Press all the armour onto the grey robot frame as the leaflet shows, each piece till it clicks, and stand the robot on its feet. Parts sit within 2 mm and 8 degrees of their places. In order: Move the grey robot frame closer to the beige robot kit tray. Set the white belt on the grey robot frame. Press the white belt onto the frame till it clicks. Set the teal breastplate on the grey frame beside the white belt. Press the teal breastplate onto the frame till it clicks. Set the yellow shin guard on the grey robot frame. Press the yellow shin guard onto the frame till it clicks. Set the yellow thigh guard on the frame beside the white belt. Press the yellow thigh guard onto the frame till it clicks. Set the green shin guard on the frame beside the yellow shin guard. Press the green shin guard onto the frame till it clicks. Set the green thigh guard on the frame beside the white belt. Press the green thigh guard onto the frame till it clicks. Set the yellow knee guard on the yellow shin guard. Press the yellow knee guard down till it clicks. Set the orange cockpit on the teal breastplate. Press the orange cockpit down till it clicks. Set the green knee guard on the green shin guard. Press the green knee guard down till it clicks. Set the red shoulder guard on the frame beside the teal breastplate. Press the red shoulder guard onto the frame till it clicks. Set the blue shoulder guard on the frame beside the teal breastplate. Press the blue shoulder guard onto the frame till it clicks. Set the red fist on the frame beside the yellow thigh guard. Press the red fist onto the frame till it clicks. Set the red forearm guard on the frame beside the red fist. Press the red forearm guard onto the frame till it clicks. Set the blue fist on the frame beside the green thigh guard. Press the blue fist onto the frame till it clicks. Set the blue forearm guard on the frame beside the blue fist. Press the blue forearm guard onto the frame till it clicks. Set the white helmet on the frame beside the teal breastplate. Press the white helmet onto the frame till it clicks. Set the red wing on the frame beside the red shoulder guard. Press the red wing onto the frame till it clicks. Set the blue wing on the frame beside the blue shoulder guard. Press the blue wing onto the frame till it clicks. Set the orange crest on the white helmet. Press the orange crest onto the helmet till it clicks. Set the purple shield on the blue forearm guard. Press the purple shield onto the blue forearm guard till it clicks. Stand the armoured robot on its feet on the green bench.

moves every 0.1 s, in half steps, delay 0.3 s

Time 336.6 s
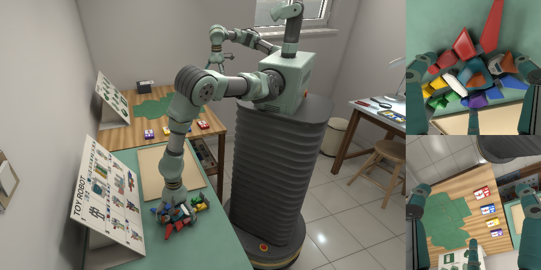C532 R520607581500600500446500416142t500418647i571541647m429541647e573561627 L476677394500600500414500448128t500572647i562464647m437465647e499552398

L494470517491514516500
L492466523489516521500
L494460528489520526500
L493456533486524531500i486506502
L496450540487528537500
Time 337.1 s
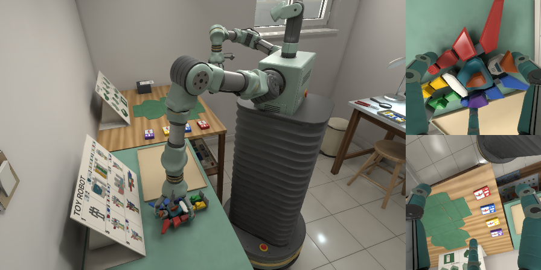C532 R520607581500600500445500416142t500418647i571541647m429541647e573560627 L475674396493600496412492453128t500572647i562464647m437465647e496547405

L499446541485532544500e469486574
L504442543486538553500e491490527
L510440541486540557500e512498480
L518440540488544563500e523514439
L525442537491544566500e536534406
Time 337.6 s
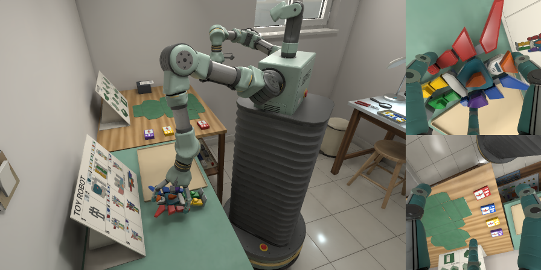C532 R520607582500600500445500416142t500418647i571541647m429541647e573560627 L472665403468594490410467471128t500572647i562464647m437464647e486541424

L532448533495546569500e548558380
L537454529500548571500e557580370
L540464521504548571500i485506503e560598373
L544472513510546569500
L543480505512544564500
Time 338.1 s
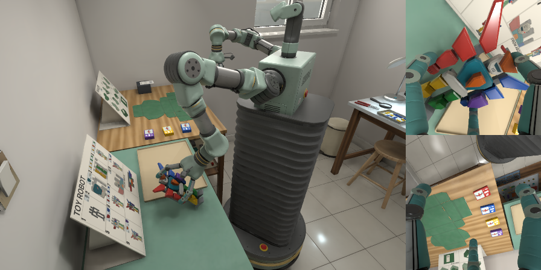C532 R520607581500600500446500416142t500418647i571541647m429541647e572560627 L475654410431572499428431499127t500571647i562464647m437464647e490544413

L542488498514540559500
L539494491516536552500
L535498486516534547500
L528502485515530539500m515507503
L524504484513526534500
